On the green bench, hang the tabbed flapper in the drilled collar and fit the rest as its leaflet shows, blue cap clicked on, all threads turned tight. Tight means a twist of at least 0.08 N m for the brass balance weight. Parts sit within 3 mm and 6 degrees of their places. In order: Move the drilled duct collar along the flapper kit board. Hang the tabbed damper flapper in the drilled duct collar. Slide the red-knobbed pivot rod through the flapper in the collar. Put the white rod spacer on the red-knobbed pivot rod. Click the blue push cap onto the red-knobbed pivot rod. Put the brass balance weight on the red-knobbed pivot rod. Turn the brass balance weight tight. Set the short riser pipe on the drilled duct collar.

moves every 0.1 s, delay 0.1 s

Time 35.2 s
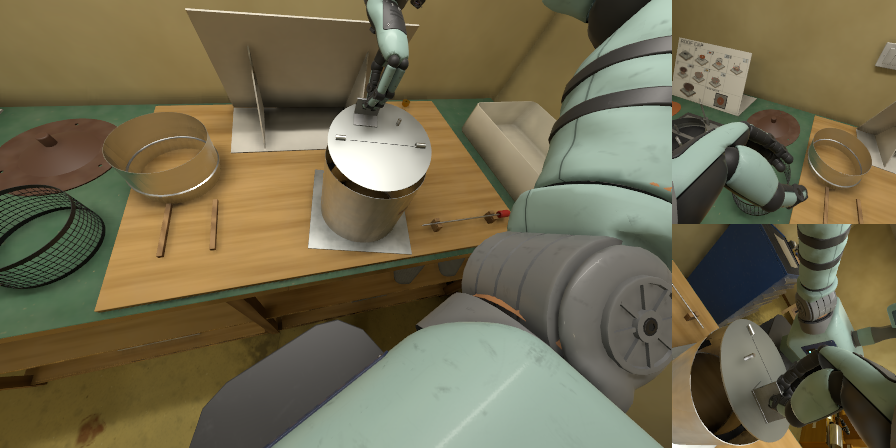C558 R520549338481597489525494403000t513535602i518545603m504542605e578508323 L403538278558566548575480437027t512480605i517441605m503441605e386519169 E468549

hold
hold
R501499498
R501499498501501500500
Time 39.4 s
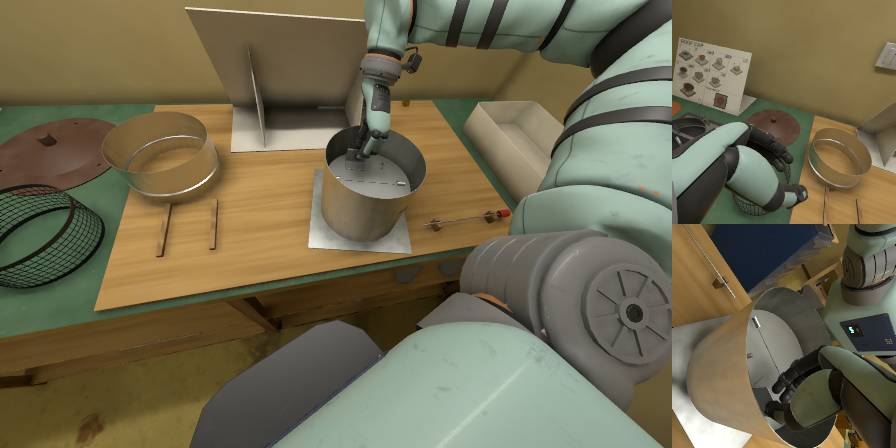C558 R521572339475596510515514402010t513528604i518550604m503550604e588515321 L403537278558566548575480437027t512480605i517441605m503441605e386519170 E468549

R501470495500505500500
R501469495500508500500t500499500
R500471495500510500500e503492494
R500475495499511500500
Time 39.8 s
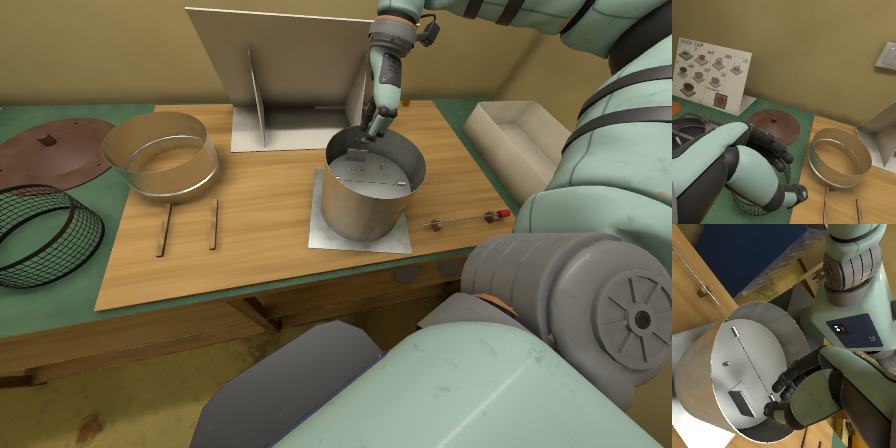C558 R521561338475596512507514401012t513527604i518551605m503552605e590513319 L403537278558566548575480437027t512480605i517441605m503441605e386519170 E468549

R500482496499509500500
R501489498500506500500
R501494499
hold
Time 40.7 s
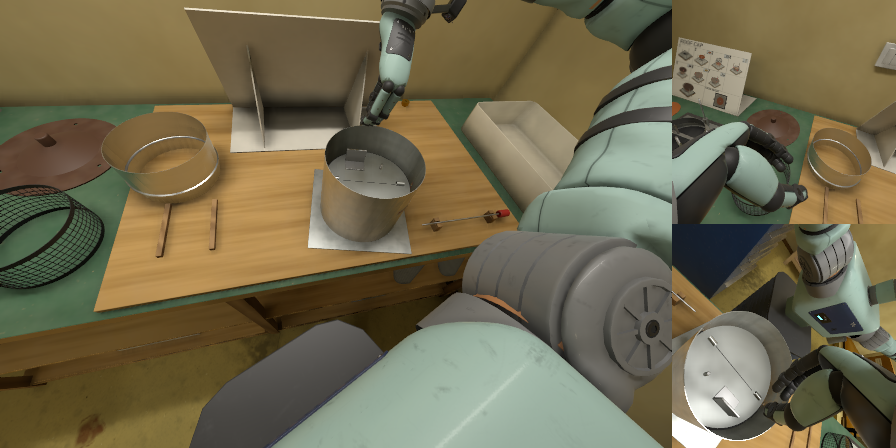C558 R521553336478596515494514401013t513526604i518552605m503552605e593512317 L403538278558566548575480437027t512480605i517441605m503441605e387519171 E468549

B499492458
B499491448
B498489439
B498488432
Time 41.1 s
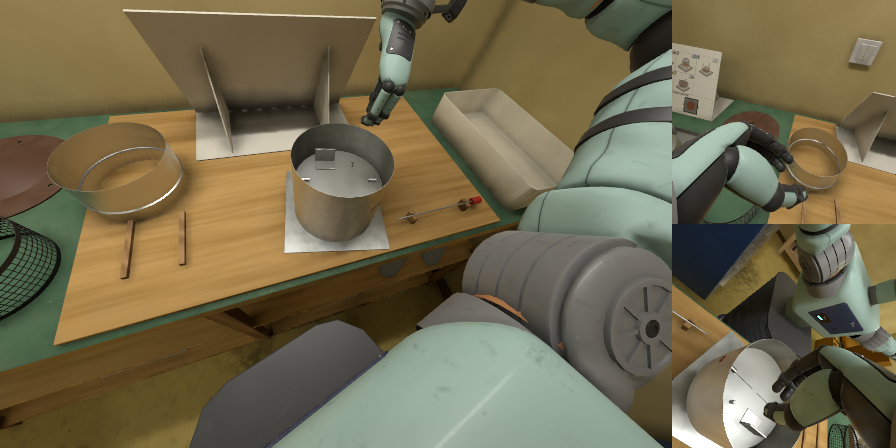C558 R521553336477596515494514401013t513526604i518552605m503552605e595512315 L403537278558566548575480437027t512480605i517441605m503441605e386519173 E468549

B498487428
B498486425
B498486424
B497487425
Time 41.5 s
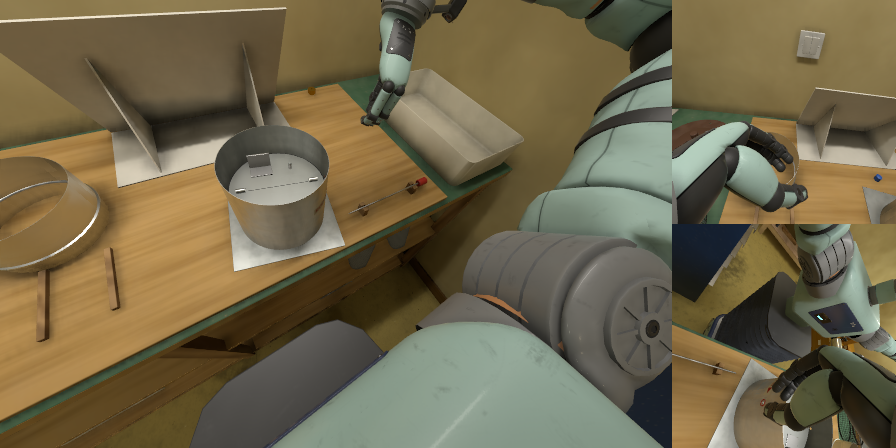C558 R521553336477596515494514401013t513526604i518552605m503552605e592512317 L403538278558566548575480437027t512480605i517441605m503441605e387519170 E468549

B497488429
B498489436
B499490444
B499491454
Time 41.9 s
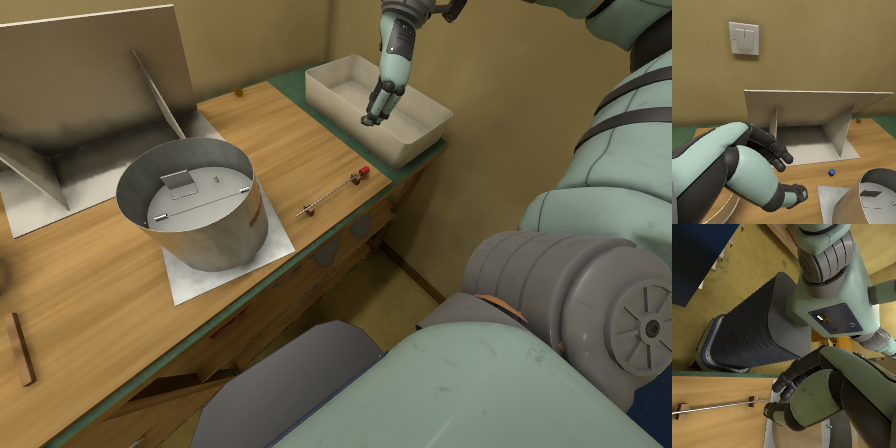C558 R521553336477596515494514401013t513526604i518552605m503552605e591512317 L403537278557566548575480437027t512480605i517441605m503441605e386519169 E468549

B499493464
B500496476
B500498489
hold
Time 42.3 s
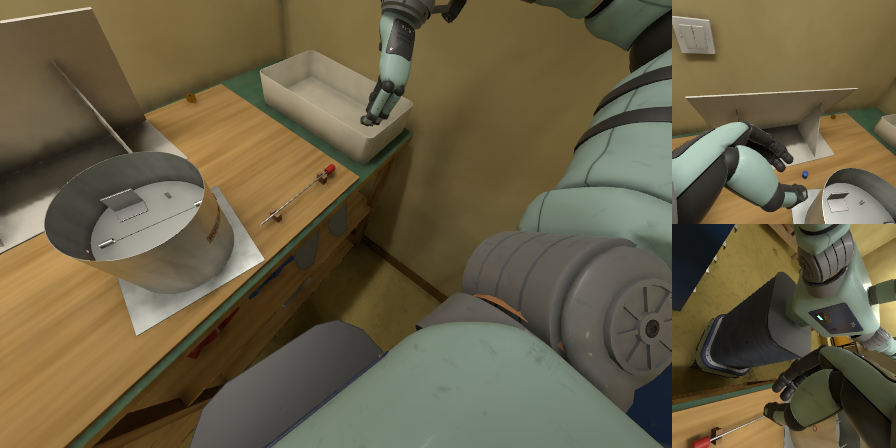C558 R521553336477596515494514401013t513526604i518552605m503552605e591512316 L403537278557566548575480437027t512480605i517441605m503441605e386519169 E468549

hold
hold
hold
hold
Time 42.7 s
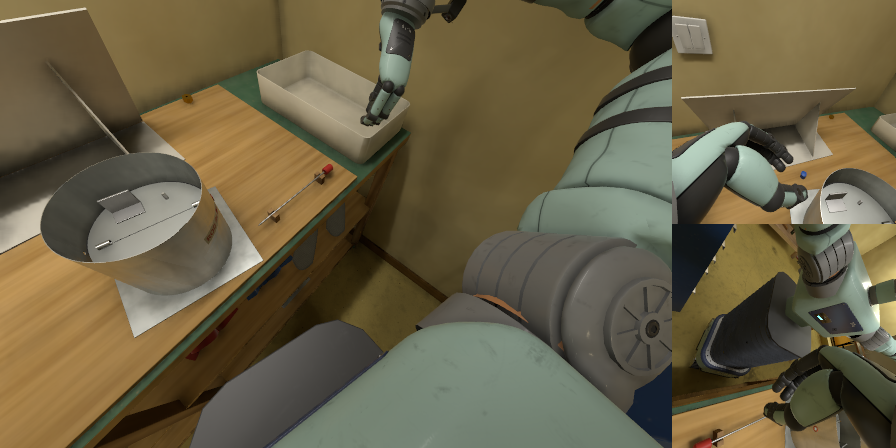C558 R521553336477596515494514401013t513526604i518552605m503552605e592512317 L403538278558566548575480437027t512480605i517441605m503441605e387519170 E468549

R499503499501498500500
R495508498502494499500t500499500i500501500m500501500
R490515498504489498500
R485523497505485498500
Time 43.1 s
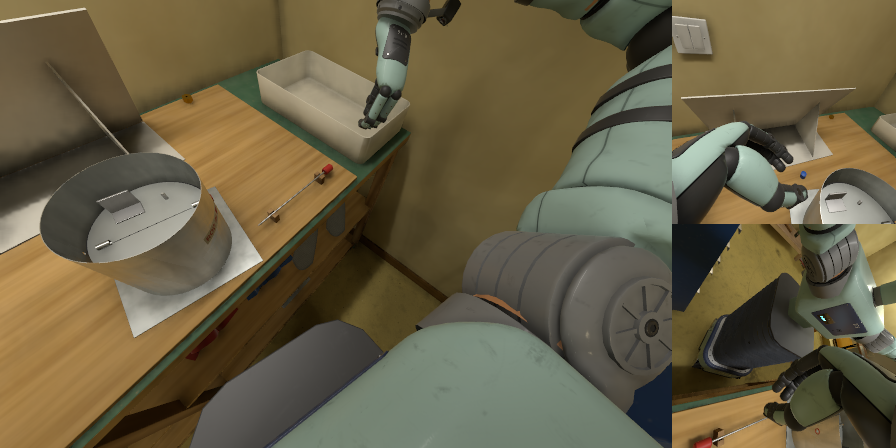C558 R519556336477596516500516401014t513526604i518552605m503553605e588511319 L403537278557566548575480437027t512480605i517441605m503441605e386519170 E468549

R482530497506481497500
R480534497507478497500
R479534496508477497500
R480534496508477497500
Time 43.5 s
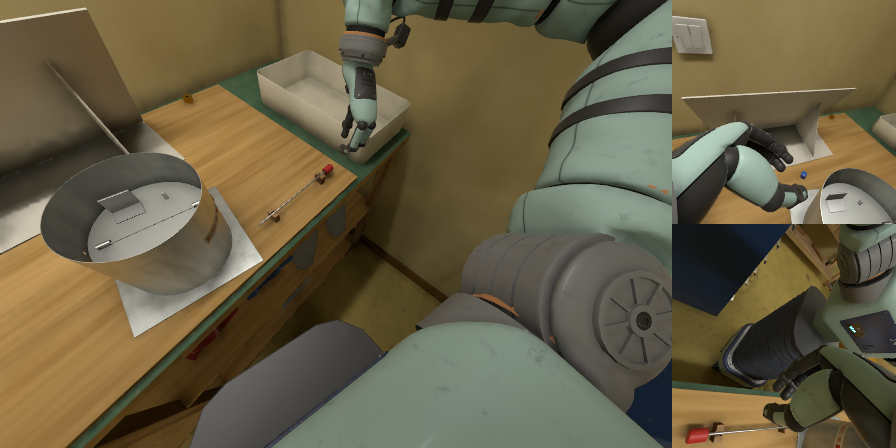C558 R511570336477596517531524408015t513525604i518553605m503553605e576511325 L403538278557566548575480437027t512480605i517441605m503441605e386519170 E468549

R480535496508477497500e466503513
R480534497508477497500e463502511
R482531497508479498500
R485526497506483498500
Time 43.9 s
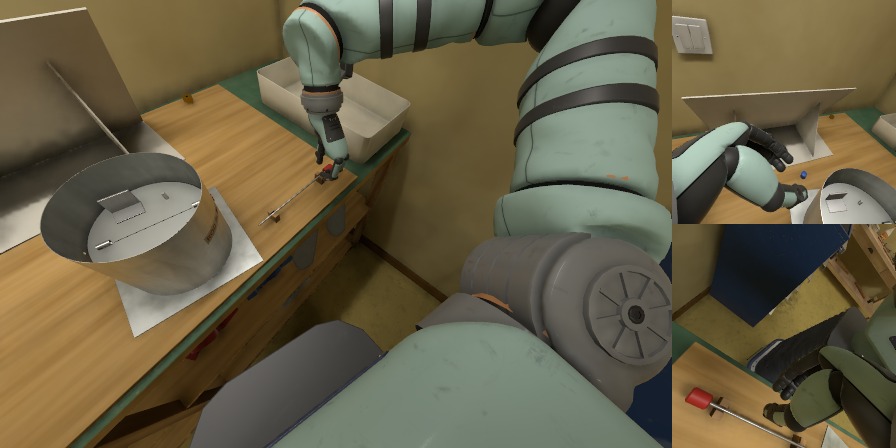C558 R503584335476595520558531425015t513525604i518553605m503553605e565512330 L403537278557566548575480437027t512480605i517441605m503441605e386519170 E468549

R489518498504488499500
R494510499503493500500
R499504499502497500500
R501500499
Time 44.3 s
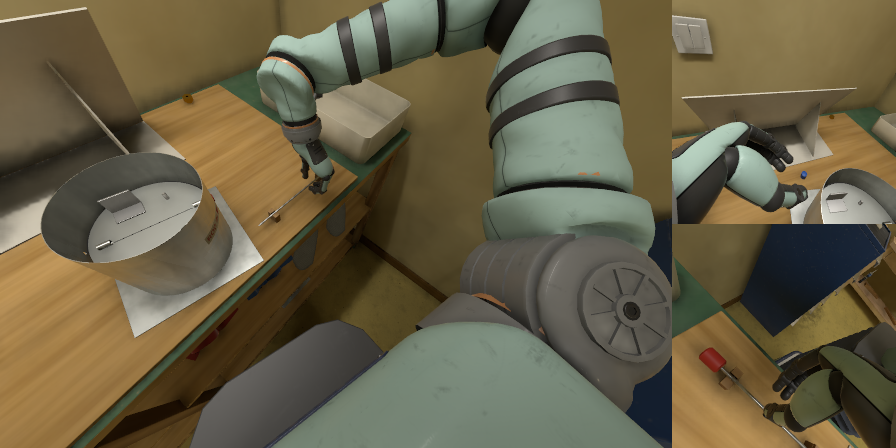C558 R497593334474594521572534440015t513525604i518553605m503553605e556515332 L404538278558566548575480437027t512480605i517441605m503441605e387519169 E468549

hold
hold
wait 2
R502498500
hold
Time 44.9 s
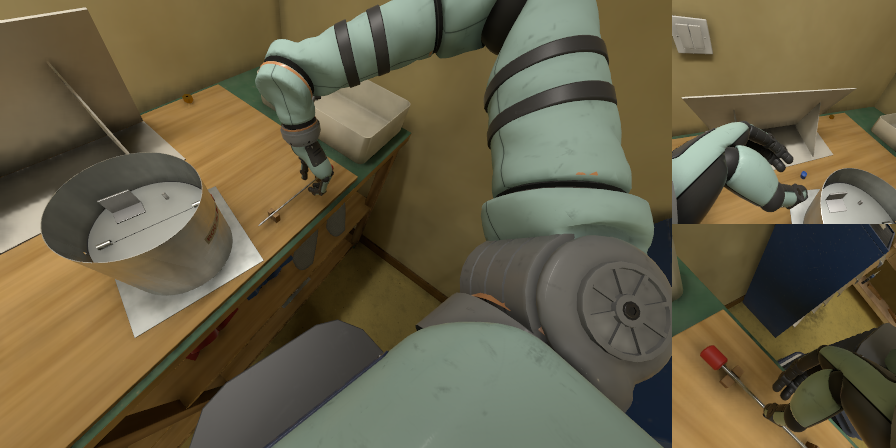C558 R497593334474594522573534441015t513525604i518553605m503553605e555515332 L403538278558566548575480437027t512480605i517441605m503441605e387519170 E468549

R502499500
hold
hold
hold
R500500500t500502500m500499500
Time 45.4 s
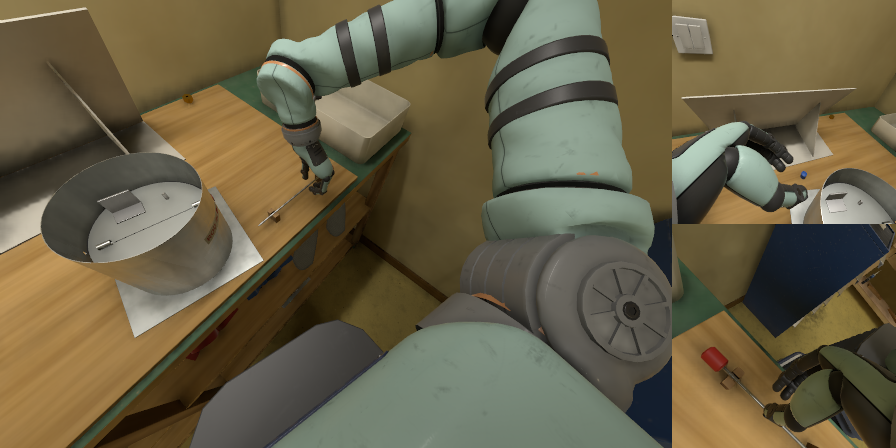C558 R497593334474594522573534440015t513525604i518553605m503553605e556515332 L403538278558566548575480437027t512480605i517441605m503441605e387519170 E468549

R500502500t500505499i500498499m500498499
R499506501t500502500i500499500m500499500
R498508501t500499500
R497509502i500501501
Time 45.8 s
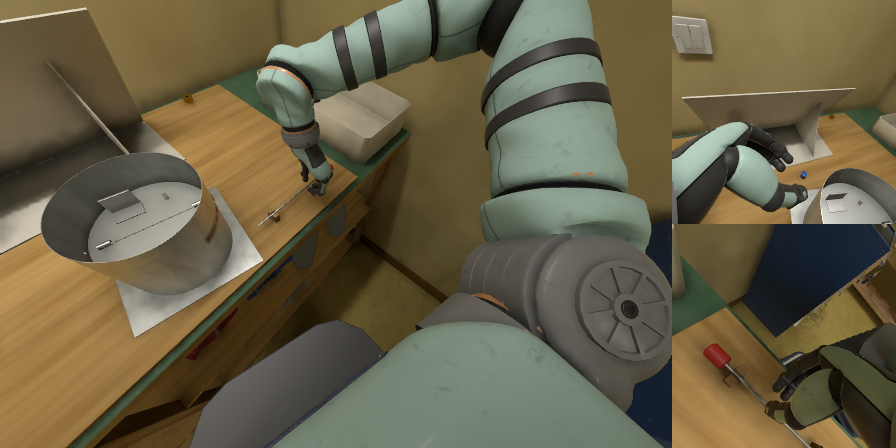C558 R496596335474594522573534440011t513528604i518552605m503552605e554516333 L403538278558566548575480437027t512480605i517441605m503441605e387519170 E468549

R497509502
R499507501
R500503500
R500501500
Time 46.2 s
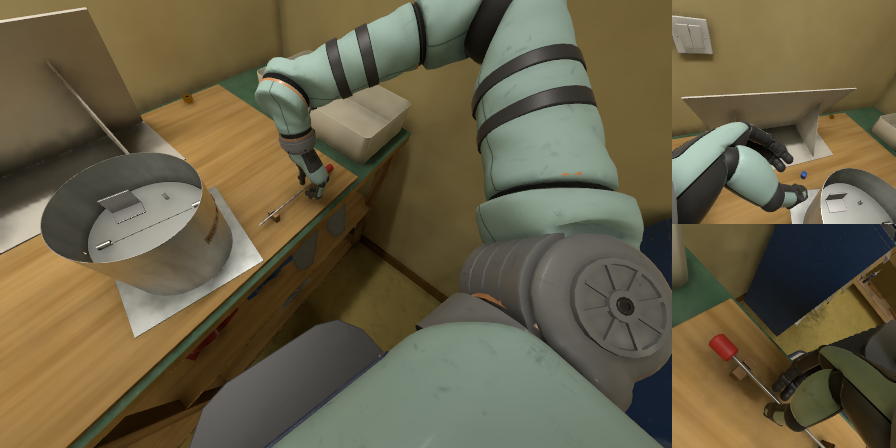C558 R495600336474594521573534440013t513526604i518552605m503552605e553518333 L404538278558566548575480437027t512480605i517441605m503441605e387519169 E468549

hold
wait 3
Rt500502500i500497500m500497500
R502498500500499501500t500504500i500495500m500495500
Ri500495500
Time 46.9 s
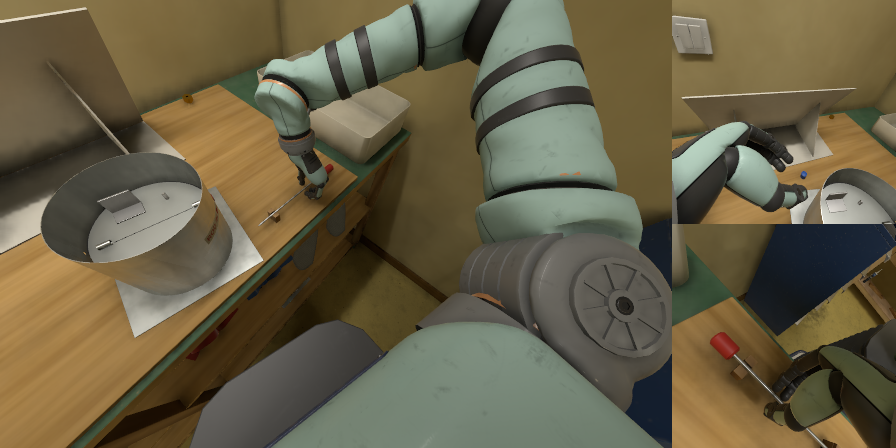C558 R495600336473594521573534441010t513528604i518550606m503550605e553519334 L404538278558566548575480437027t512480605i517441605m503441605e387519169 E468549

Ri500498500m500499500
Rt500504499i500496499m500498499
Rt500501500i500499500m500499500
Rt500501500i500498500m500499500
Rt500503499i500497499m500499499
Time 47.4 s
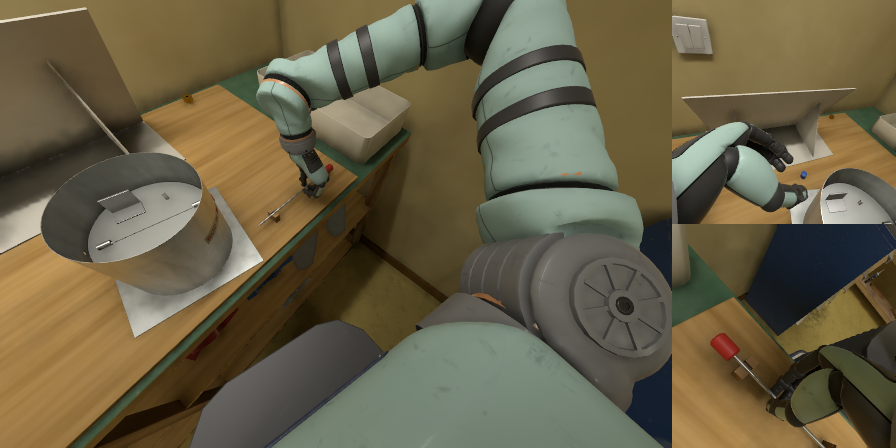C558 R495600336473594521573534441003t513531604i518547605m503547605e553518334 L403538278558566548575480437027t512480605i517441605m503441605e387519169 E468549

hold
Ri500497499m500498500
hold
R501498499
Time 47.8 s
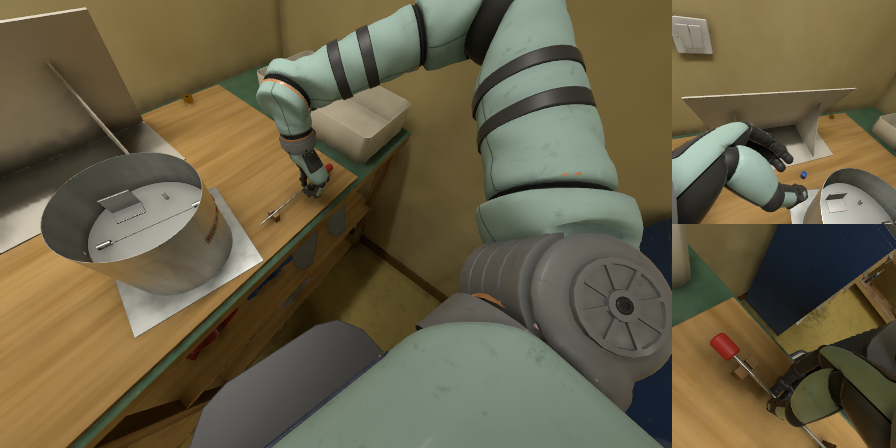C558 R495600336473594521573534441001t513532604i518545605m503546605e553518334 L403538278558566548575480437027t512480605i517441605m503441605e387519169 E468549

R501497499
R501495499m500499499
R501492499
R501485499
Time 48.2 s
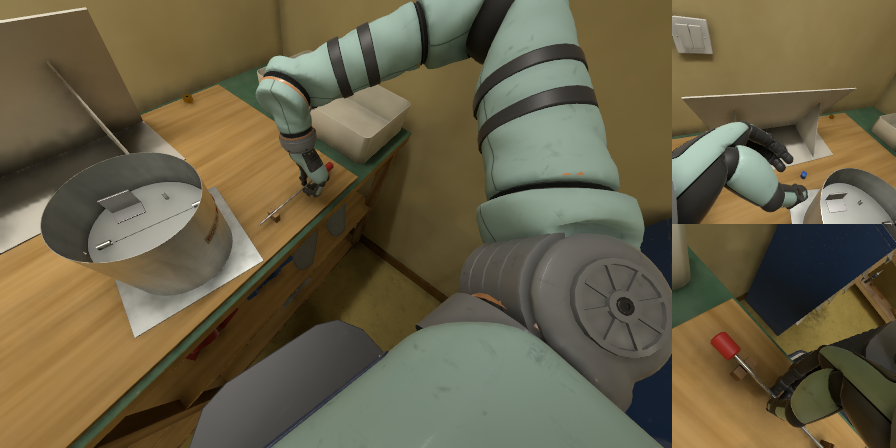C558 R495598336473594521573534441001t513532604i518545605m503546605e553518333 L404538278558566548575480437027t512480605i517441605m503441605e387519169 E468549

R501478499
R501472499
R501468500
R501468500
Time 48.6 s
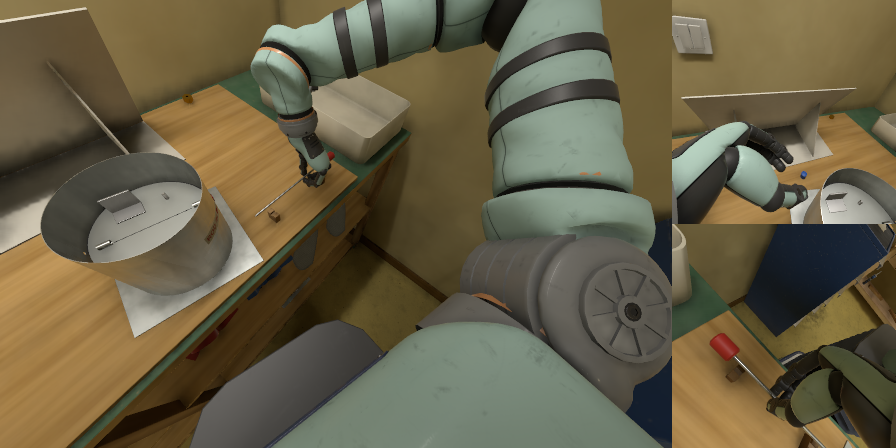C558 R495589336473594521573535441001t513532604i518545605m503546605e555514332 L404537278558566548575480437027t512480605i517441605m503441605e387519169 E468549

R501471499
R501478499
R501486500
R501493500
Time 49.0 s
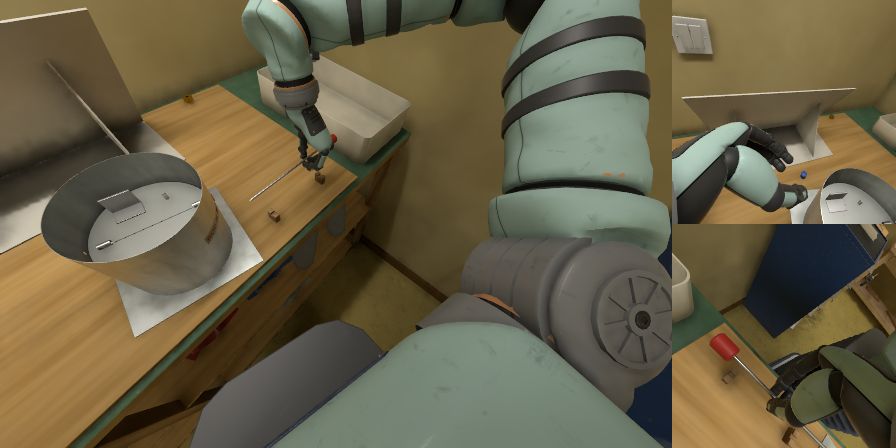C558 R495578336473594521573535441001t513532604i518545605m503546605e557509329 L403538278558566548575480437027t512480605i517441605m503441605e387519170 E468549

hold
hold
R500500499502501501500
R499501499504503503500
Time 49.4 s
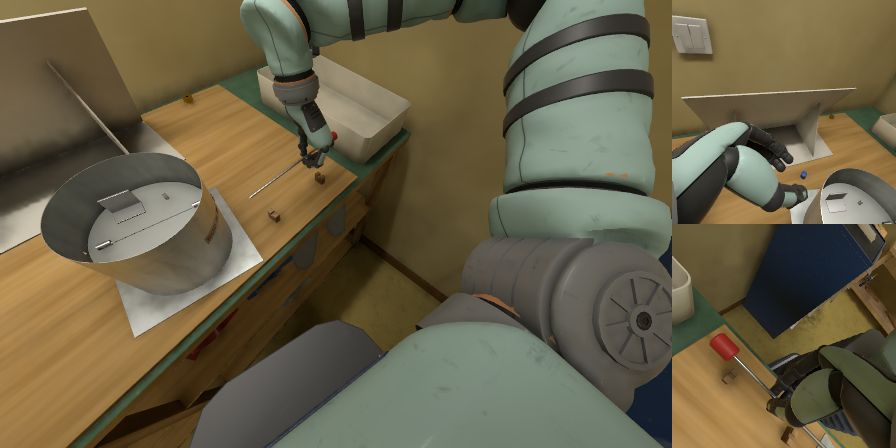C558 R495577336473593523573535441001t513532604i518545605m503546605e557508329 L403538278558566548575480437027t512480605i517441605m503441605e387519169 E468549

R498503500506506506500
R497505500509509509500e510502500
R496506499511511512500
R495506498511511512500
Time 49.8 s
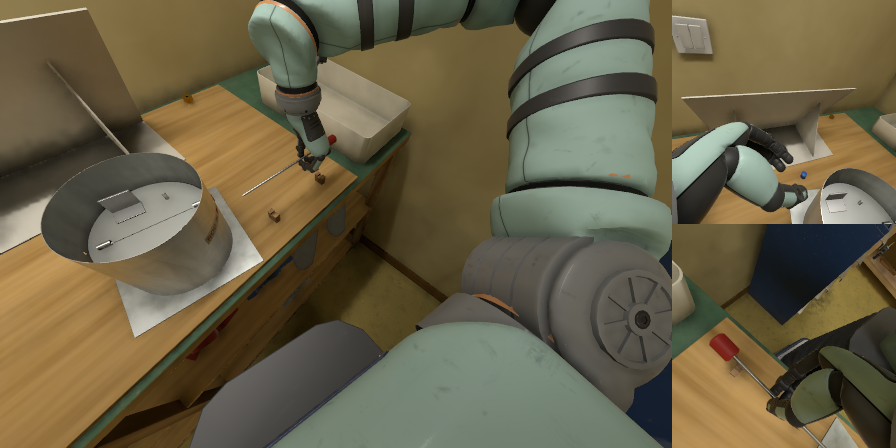C558 R493580337465586538559552438001t513532604i518545605m503546605e561509329 L403538278558566548575480437027t512480605i517441605m503441605e387519169 E468549

R494505497509509510500
R492503496506506507500
R493501495503503504500
R494500494
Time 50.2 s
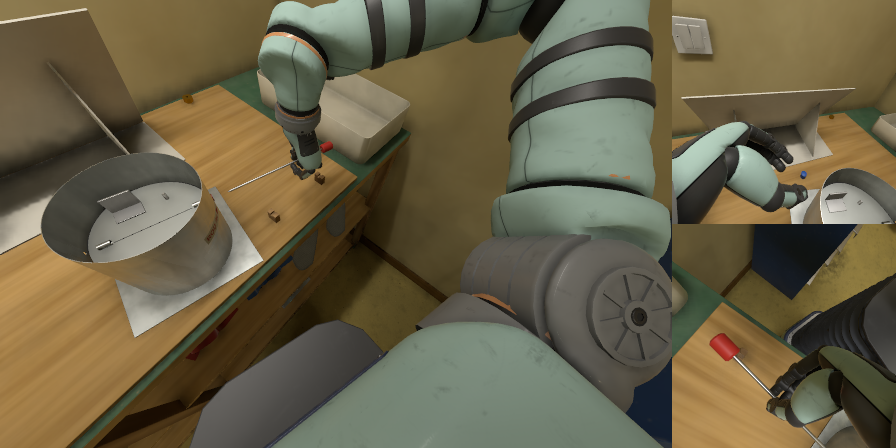C558 R490582336461577550547563439001t513532604i518545605m503546605e562510329 L403538278558566548575480437027t512480605i517441605m503441605e386519170 E468549

R496499495m501498499
R498499497
R499499498
hold
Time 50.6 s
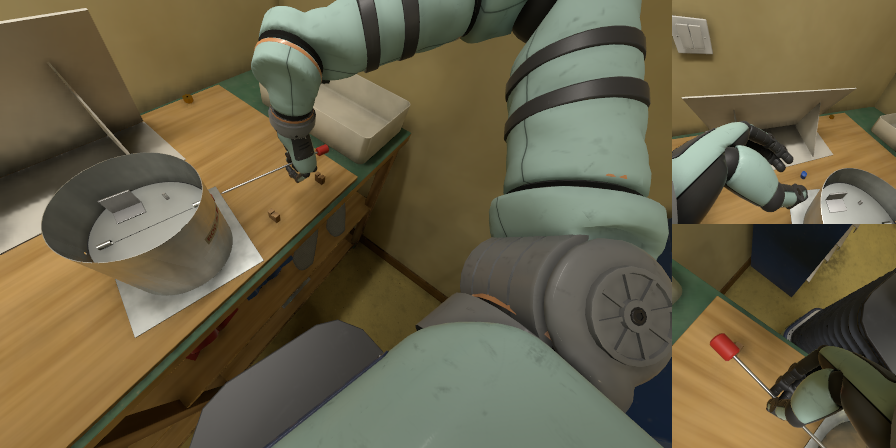C558 R488582334461577550547564439001t513532604i518545605m504545605e560510330 L403538278558566548575480437027t512480605i517441605m503441605e387519170 E468549

hold
R501498499501500500500
hold
hold
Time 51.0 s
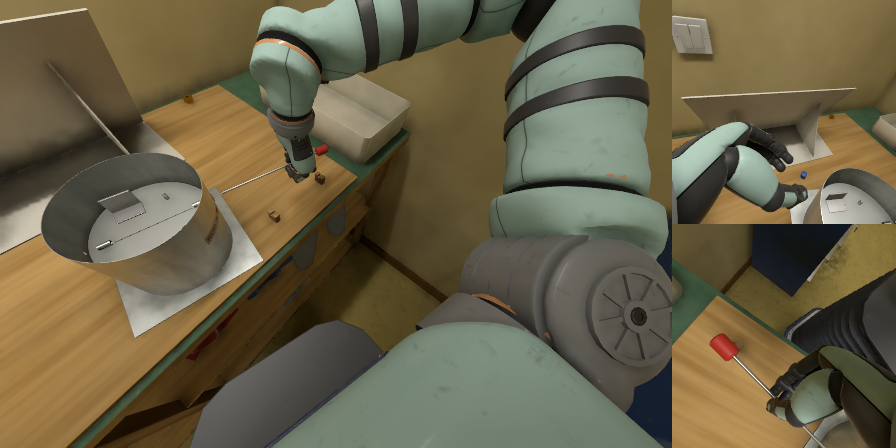C558 R488582334461577551547564439001t513532604i518545605m504545605e560510330 L403538278558566548575480437027t512480605i517441605m503441605e387519170 E468549

hold
R500499499500501500500
R498498497
R497498496
R498498497501500499500
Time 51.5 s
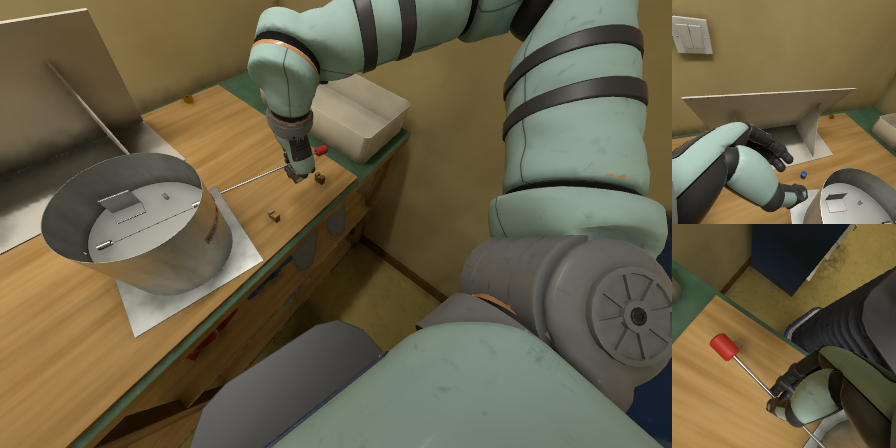C558 R487582334461577551547564439001t513532604i518545605m504545605e559510330 L403538278558566548575480437027t512480605i517441605m503441605e387519170 E468549

R499499498
hold
hold
Rt501503499
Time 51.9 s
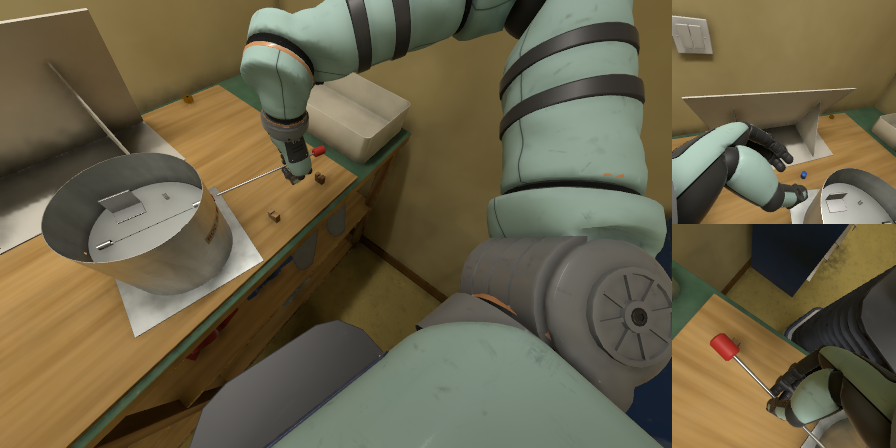C558 R486582333462577552547564439001t513532604i518545605m504545605e557510330 L403538278558566548575480437027t512480605i517441605m503441605e387519170 E468549

hold
R501498499
hold
hold
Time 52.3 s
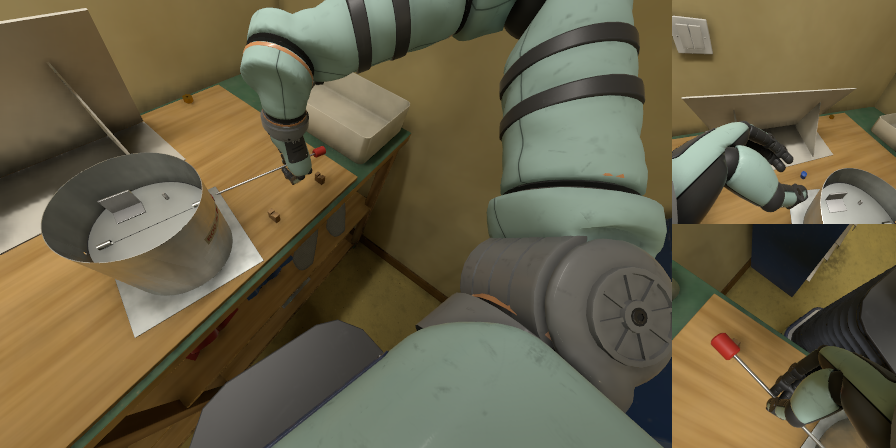C558 R486582333462577552547564439001t513532604i518545605m504545605e557510330 L403538278558566548575480437027t512480605i517441605m503441605e387519170 E468549

R500499499
R499499498
R498498496
R497498495
R496499495
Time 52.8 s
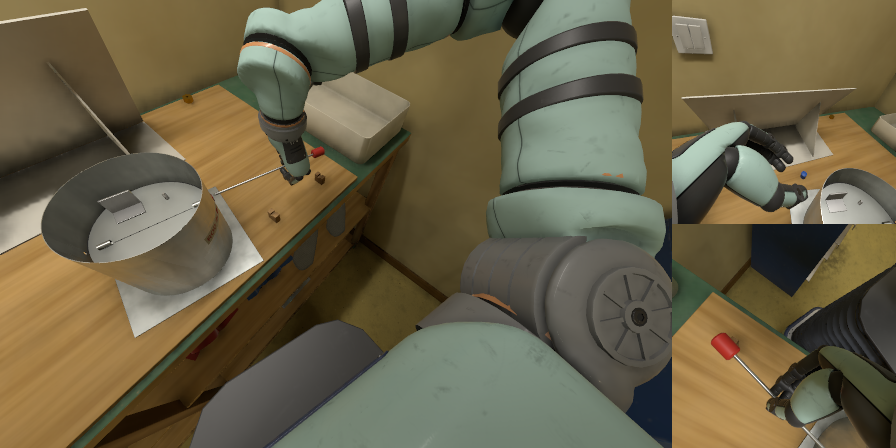C558 R485582332462577552547564439001t514532604i518545605m504545605e556510330 L403538278558566548575480437027t512480605i517441605m503441605e387519170 E468549

R496499495
R496498495t499502500m499500500
R496498496
R496499496
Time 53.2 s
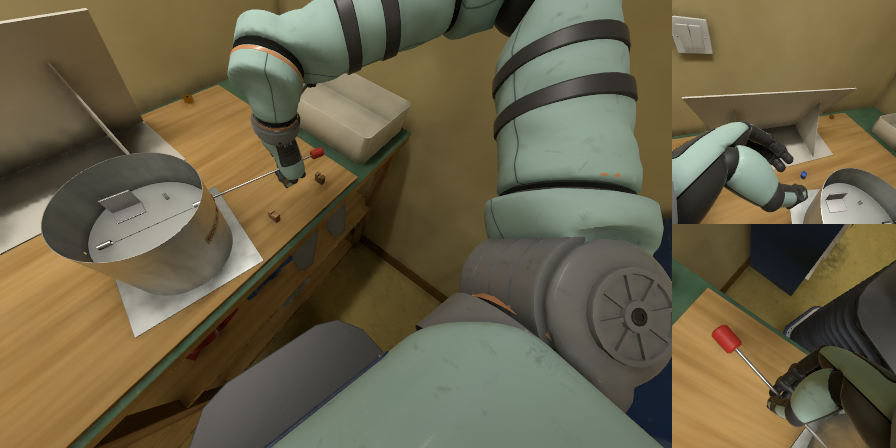C558 R483582330462577552547564440000t513534603i518544605m504544604e553510330 L403538278558566548575480437027t512480605i517441605m503441605e387519170 E468549

R496499495t500501500
R496498495t500499500
R497498496m500500501
R498499497i500502500m500502501
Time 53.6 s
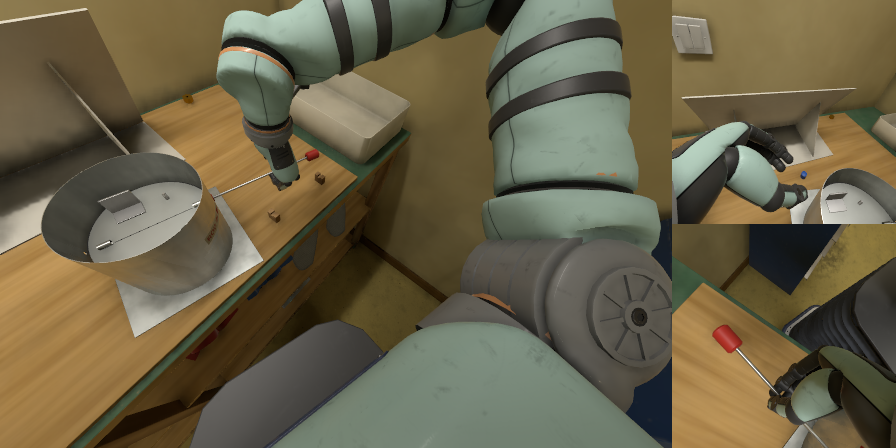C558 R480581329462577552547564440000t513534603i518544605m503544604e551510330 L403538278558566548575480437027t512480605i517441605m503441605e387519170 E468549

R499499498t500499500
hold
Rt500498501i500502500m500502500
Rt500499501
